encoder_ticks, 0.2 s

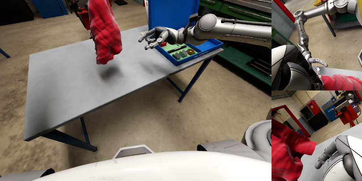R joints 68 80 -63 123 137 -15 35, 572 -112 1016, -27 91 -31, 96 29 1, 27, tips 14 21 134, 17 81 135, 7 47 80, -11 43 71. L joints 113 36 -47 54 126 -113 -49, 616 55 1257, 5 9 -99, 44 89 11, 0, tips 17 -44 135, 18 -58 136, 7 -48 68, -11 -46 60. Torso joints 581. Base. Head -8 54. Camera 128 -11 1270, 58 -8 -81, -14 -99 0
2823,2964,1337,3449,3610,1875,2445,27,14,21,134,17,81,135,7,47,80,-11,43,71,3330,2460,1508,2662,3484,762,1487,0,17,-44,135,18,-58,136,7,-48,68,-11,-46,60,581,0,0,2048,1959,2661

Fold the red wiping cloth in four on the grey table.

2823,2956,1339,3440,3609,1869,2445,27,14,21,134,17,80,135,7,47,80,-11,43,71,3330,2459,1508,2661,3484,761,1487,0,22,-83,115,26,-19,114,7,-48,68,-11,-46,60,581,0,0,2048,1958,2660
